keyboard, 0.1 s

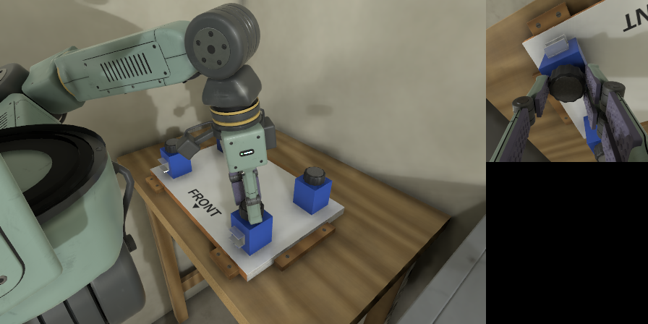R 7 305 353, 12 99 3, -21 0 98, 38. Base. Camera 410, -1 54 84, 100 2 0

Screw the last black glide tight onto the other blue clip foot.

> q9 z11
